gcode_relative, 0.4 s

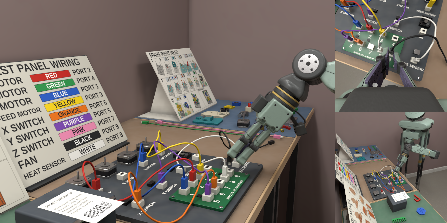R 716 48 922, 56 -20 -81, -35 -94 -1, 10. Base. Camera 1065 800 1199, -23 -95 -22, -97 23 0

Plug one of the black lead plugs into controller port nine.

G91 G1 X0.0 Y1.0 Z-10.2 A-0.5 B0.2 C0.5 S0.4
